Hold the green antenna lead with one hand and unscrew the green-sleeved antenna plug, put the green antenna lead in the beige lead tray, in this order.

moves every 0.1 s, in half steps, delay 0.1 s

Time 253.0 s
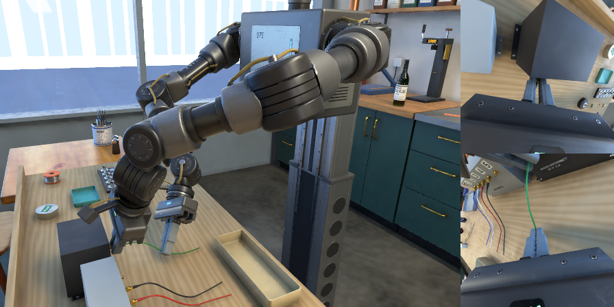C520 R465623416485566427431546556001e442554519 L441612405461587529458455579007e521521379

L502498507554500528500
L504498505542500521500
L504498505523500512500
L504500505508500503510
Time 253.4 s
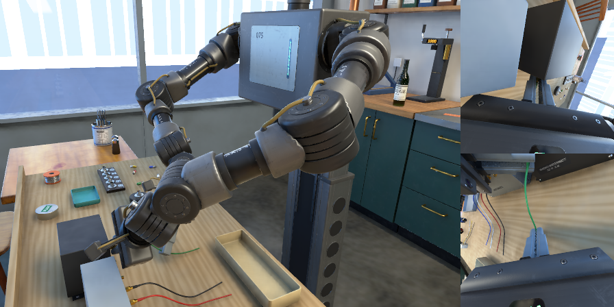C520 R465623416485566427431546556001e442554520 L440611406446563556470423557007e534535374

L503500502486500492508
L503502502470500483500e472452501
L499502502452500474500
L500504500438500466500
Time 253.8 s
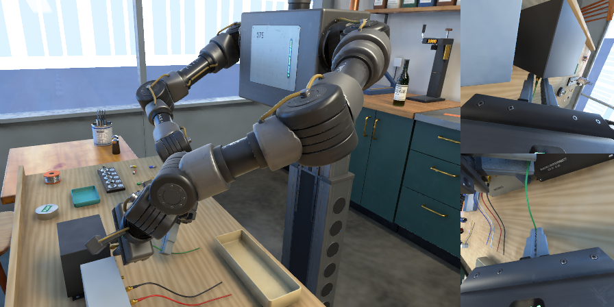C520 R465623416485566427431546556001e442553519 L441612406450572548465433565015e533532374

L498502499432500461500
L501502496431500463500
L502502494431500463500
L502500494432500464500
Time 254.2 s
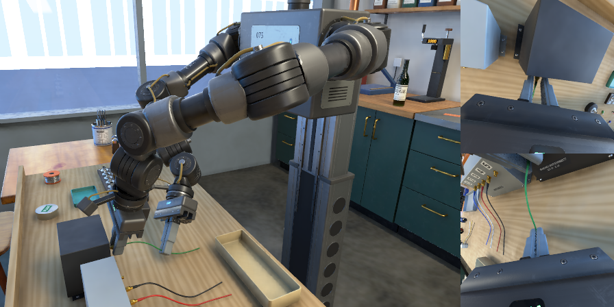C520 R465623416485566427431546556001e442554519 L441613405472596508453479586015e516518383

L501496496441500468500
L500496497455500476485
L501498498474500485500
L503502500492500494500
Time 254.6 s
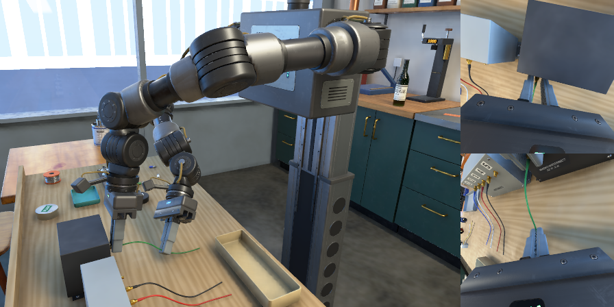C520 R465623416485566427431546556001e442553519 L441612405492596472454521586015e496514407

L503502500512500507500
L499504504531500516500
L501504506549500525500e572502399
L500504507561500531500
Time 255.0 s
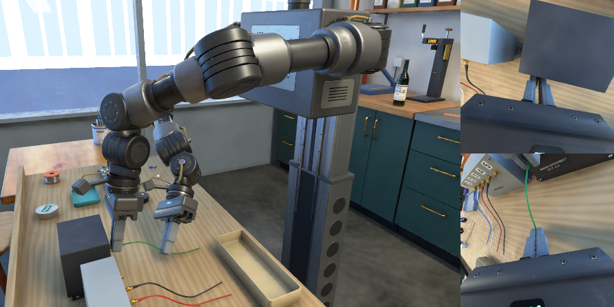C520 R465623416485566427431546556001e442554519 L441612405483598489452502588007e504514395

L500504510569500535500
L500502510571500536500
L500502510568500536500
L500500510566500535500
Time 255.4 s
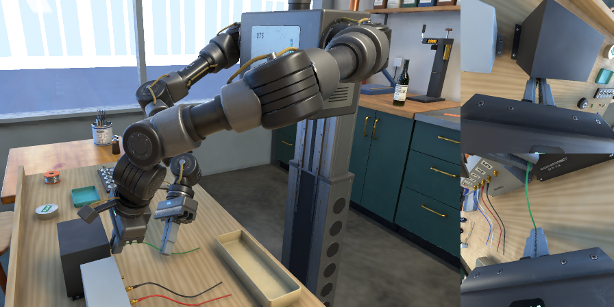C520 R465623416485566427431546556001e442554519 L441612405458584534459449576007e526524377

L501500508555500529500
L502500507542500521500
L504500505522500511500
L504500505508502503510
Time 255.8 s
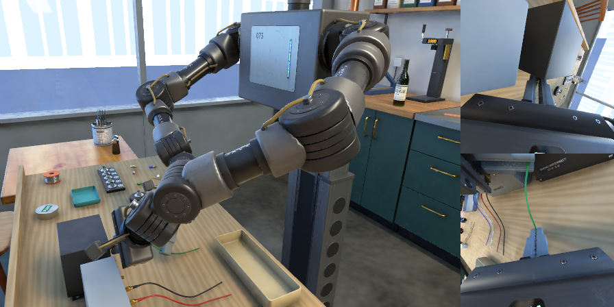C520 R465623416485566427431546556001e442554520 L440611406446563556469424557007e534534374

L504502505488502493508
L502504504470500483500
L497500500452500474500
L500502500440500467500
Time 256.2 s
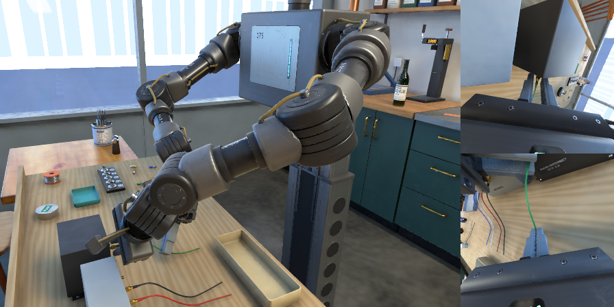C520 R465623416485566427431546556001e442554519 L441612406453576544463438569015e530529375

L500502497433500462500e403420552
L501502496429500461500
L500500493429500461500
L502500494432500464500
